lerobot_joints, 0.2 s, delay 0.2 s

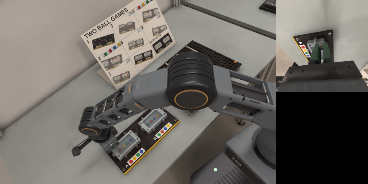R joints 39 52 75 0 53 -48, 497 -349 32, 0 0 -100, 17 -98 0, 10. Torso joints 503. Base. Camera 459 50 751, -19 -59 -78, -83 52 -19
{"j1.pos": 38.6, "j2.pos": 52.5, "j3.pos": 74.8, "j4.pos": -0.1, "j5.pos": 52.6, "j6.pos": -48.5, "grip.pos": 11, "t1.pos": 503.4, "forward.pos": 0.0, "left.pos": 0.0, "turn_left.pos": 0.0}

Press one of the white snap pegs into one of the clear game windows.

{"j1.pos": 38.6, "j2.pos": 54.1, "j3.pos": 74.5, "j4.pos": -0.1, "j5.pos": 51.3, "j6.pos": -48.5, "grip.pos": 0, "t1.pos": 503.3, "forward.pos": 0.0, "left.pos": 0.0, "turn_left.pos": 0.0}
